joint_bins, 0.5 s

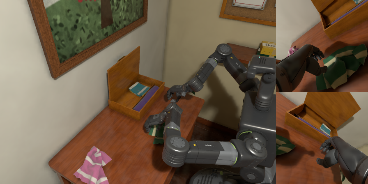R joints 127 35 -117 121 58 -76 104, 520 -133 96, 13 -3 -99, 97 -21 13, 33, tips 15 23 124, 21 71 125, 4 71 125, -12 71 121, -28 73 109. L joints 110 35 -105 111 57 -77 92, 540 119 47, 0 0 -100, -99 -17 0, 32, tips 15 -23 124, 21 -70 125, 4 -70 125, -12 -70 122, -28 -73 110. Torso joints 184. Camera 237 894 982, 37 -69 -62, -88 -47 0

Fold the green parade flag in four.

128 134 128 129 127 137 114 88 128 128 128 128 128 128 128 128 128 128 128 128 128 128 128 127 128 128 128 127 128 129 86 128 128 128 128 128 128 128 128 128 128 128 128 128 128 128 128
